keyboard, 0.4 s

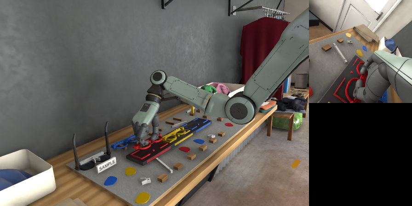R -43 388 836, 0 100 1, -61 1 -79, 11, tips 22 35 129, 24 75 131, 8 55 76, -14 52 68. Base. Camera 436, -1 26 97, 100 5 0

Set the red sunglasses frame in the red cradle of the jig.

> a1 f1 s12 x11
